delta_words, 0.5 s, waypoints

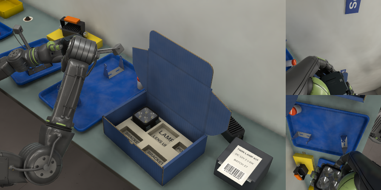R -201 683 941, -30 10 95, -7 99 -13, 39, tips 15 9 125, 16 84 125, 6 44 65, -10 41 58, -21 40 53. L -222 681 970, 60 -52 -61, -76 -12 -64, 58, tips 15 -11 125, 21 -82 125, 4 -84 126, -13 -84 122, -28 -79 109. Base. Camera 913, 0 68 73, 100 -1 0

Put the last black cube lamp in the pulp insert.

R right 0 close 15t502530495i502471494m500501498r499503498l500502498 L right 0 open 36t500519500i500482500m500483500r500481500l500479496 B500500500
